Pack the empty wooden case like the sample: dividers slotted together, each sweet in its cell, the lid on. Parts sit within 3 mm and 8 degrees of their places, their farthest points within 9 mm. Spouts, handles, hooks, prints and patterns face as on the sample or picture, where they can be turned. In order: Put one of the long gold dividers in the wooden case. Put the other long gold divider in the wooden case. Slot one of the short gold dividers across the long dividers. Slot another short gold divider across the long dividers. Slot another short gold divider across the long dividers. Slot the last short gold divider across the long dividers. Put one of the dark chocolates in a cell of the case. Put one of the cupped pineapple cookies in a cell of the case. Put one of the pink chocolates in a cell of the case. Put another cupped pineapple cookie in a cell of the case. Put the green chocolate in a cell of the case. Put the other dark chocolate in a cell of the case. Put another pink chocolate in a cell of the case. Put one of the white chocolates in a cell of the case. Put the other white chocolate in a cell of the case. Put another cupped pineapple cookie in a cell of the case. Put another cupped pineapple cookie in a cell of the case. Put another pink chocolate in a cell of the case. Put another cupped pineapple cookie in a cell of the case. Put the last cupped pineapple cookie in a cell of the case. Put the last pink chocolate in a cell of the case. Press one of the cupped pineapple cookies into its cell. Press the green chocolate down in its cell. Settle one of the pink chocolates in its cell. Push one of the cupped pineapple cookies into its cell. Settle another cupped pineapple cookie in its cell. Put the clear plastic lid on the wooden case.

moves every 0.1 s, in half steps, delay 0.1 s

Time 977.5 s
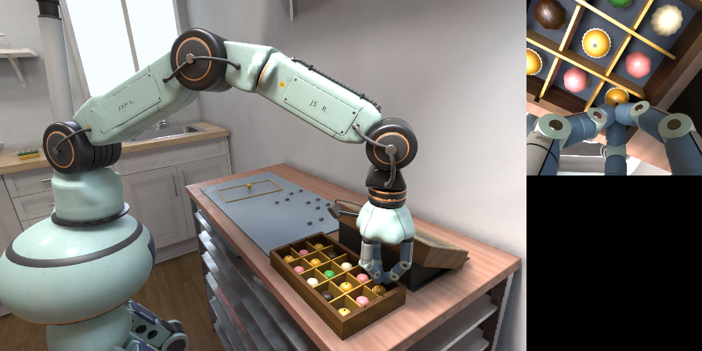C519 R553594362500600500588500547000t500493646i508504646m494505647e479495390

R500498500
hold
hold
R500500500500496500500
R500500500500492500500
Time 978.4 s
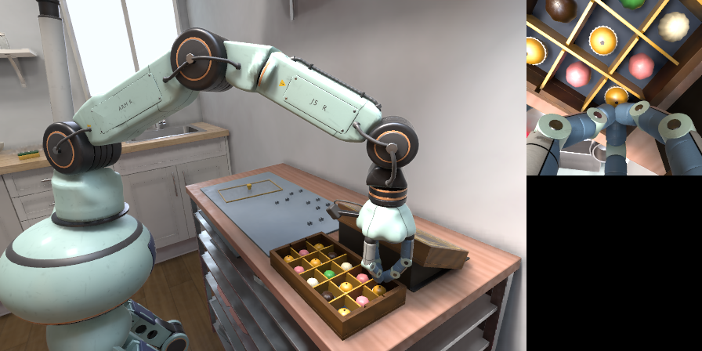C519 R553594362500600500581500558000t500493646i508504646m494505647e479495390

R502498500500480500500
R502500500500488500500
hold
hold
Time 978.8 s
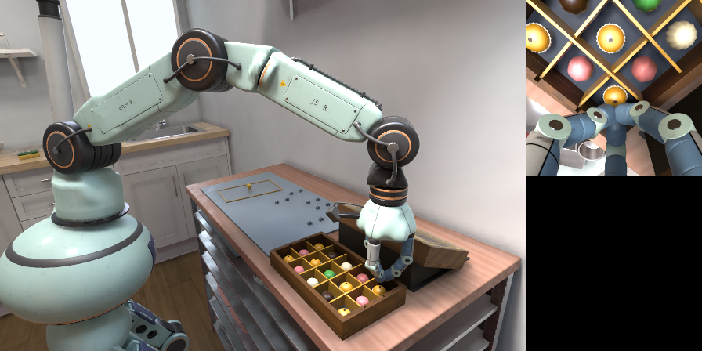C519 R554594362500600500573500568000t500493646i508504646m494505647e479496390

hold
R498508500
R498516502
R500520502i495498498
R500520500
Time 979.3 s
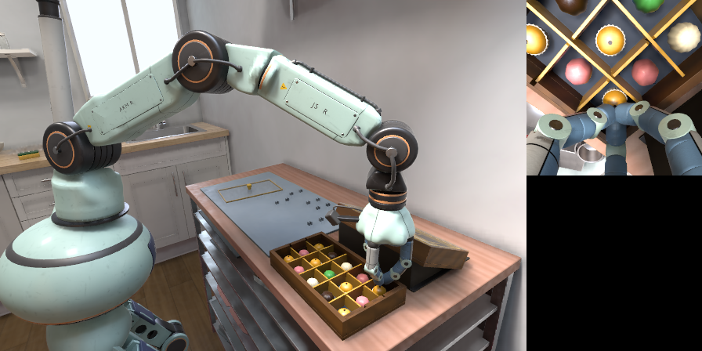C519 R553596363500600500573500568000t500493646i508504646m494505647e480496390

R500514500
R500508500
R502504498
R502502496
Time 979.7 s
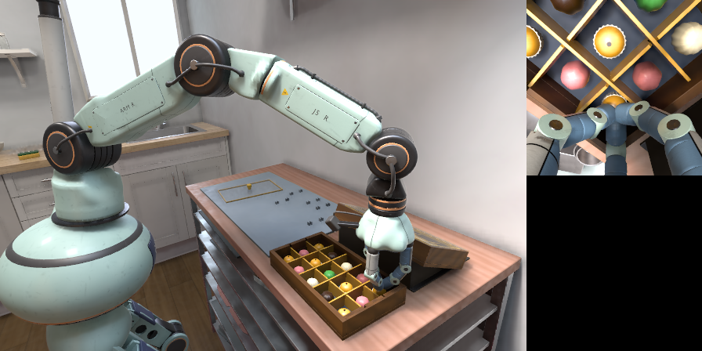C519 R554598362500600500573500568000t500493646i507504647m495505647e480498390

R501502494
R501502494
R500502496
R500500498
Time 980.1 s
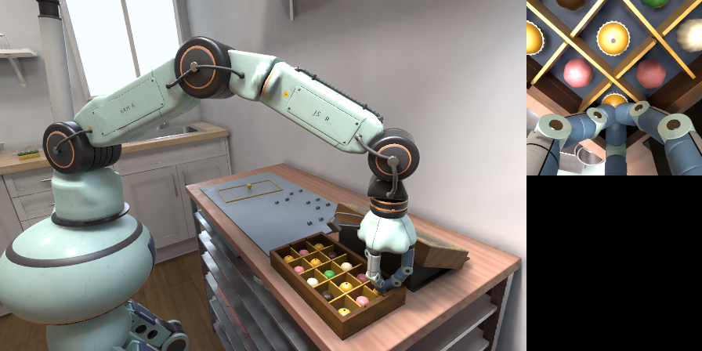C519 R554598362500600500573500568000t500493646i507504647m494505647e481499389

R500496498
R500490500
R500482500
R500478500
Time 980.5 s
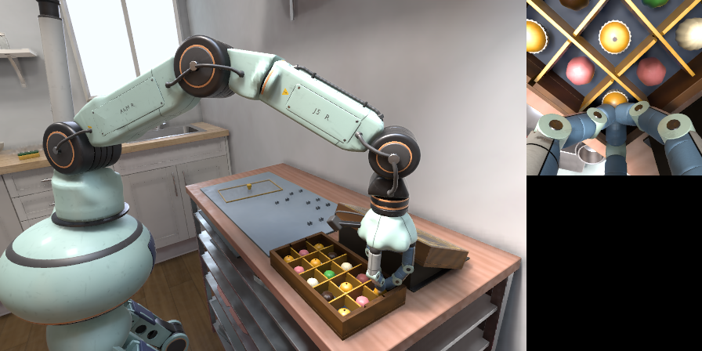C519 R554597361500600500573500568000t500493646i507504647m494505647e480498389

R500482500
R500488500
hold
hold
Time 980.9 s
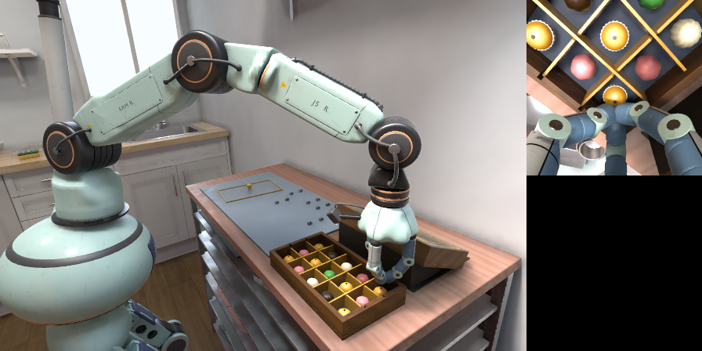C519 R554594361500600500573500568000t500493646i507504647m494505647e480496390

hold
R494500497500496500500
R485500492500492500500
R472500482500484500500
R459500477500476500500
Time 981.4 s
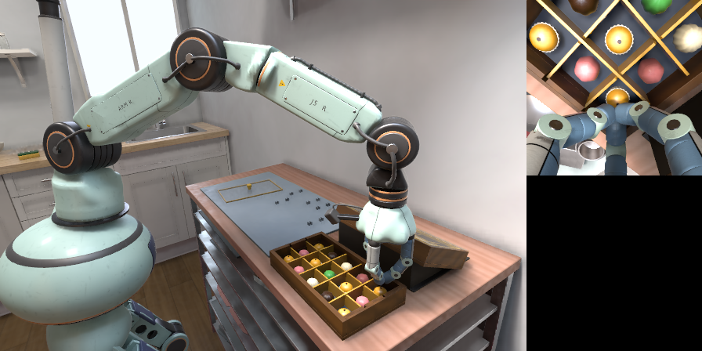C519 R552594360500600500570500571000t500493646i507504647m494505647e478493389

R445498469500470500500
R438498464500466500500
R443500469502468500500
R453500474502474500500
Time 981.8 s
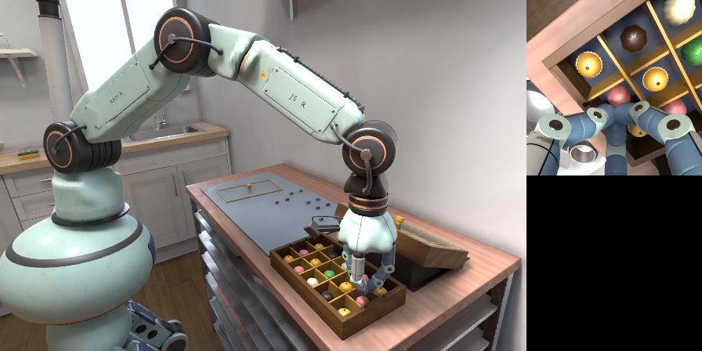C519 R540593353500600500552500585000t500493646i507504647m494505647e472485386

R468500480500484500500t500504498
R481500488498490502500
R491500495
R496500498500500500500m505497497
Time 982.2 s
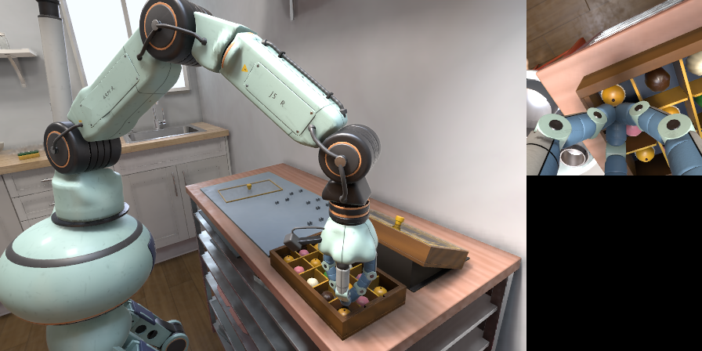C519 R534594349500600500542500591000t500493646i507504647m494505647e470483385

hold
R500500500
hold
R502508502
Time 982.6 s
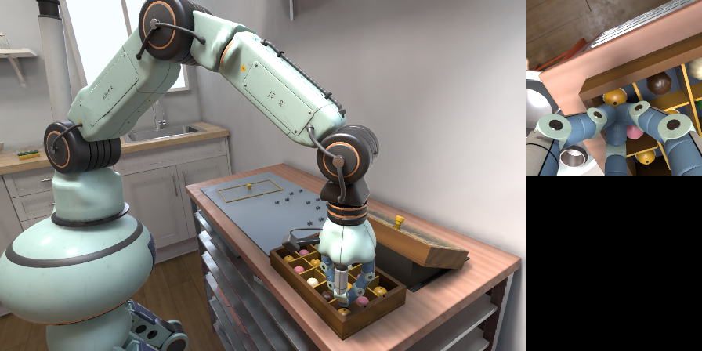C519 R533594349500600500542500591000t500494646i507504647m495505647e470483385

R502516500
R500522500
R500522500
R500516500
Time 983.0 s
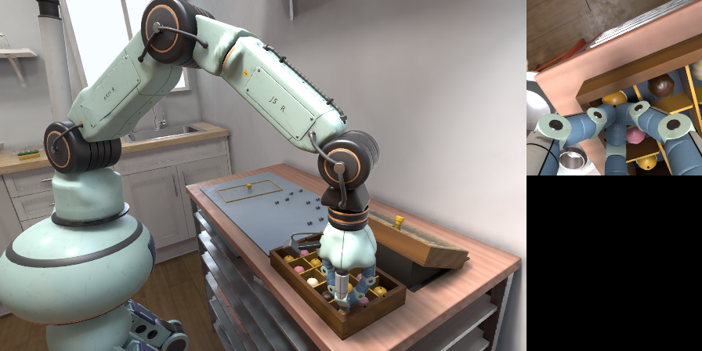C519 R533597349500600500542500591000t500494646i507504647m495505647e472485384

R500508500
R500504502
R499504506
R499502508
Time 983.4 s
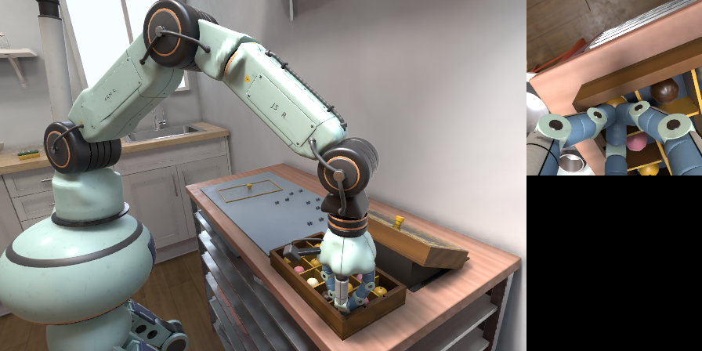C519 R533599349500600500542500591000t500493646i507504647m495505647e472485384

R499502508m505497498
R501502506t500506497i492496496m509494495
R501502506
Rm509493495
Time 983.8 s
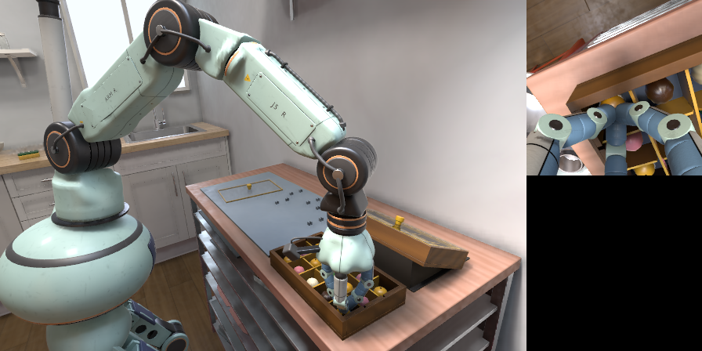C519 R533599351500600500542500591000t500494646i507504646m495505647e472485385

Rt500507497i492496496
R500498502m509493495
R500492502
R500482500i491495496
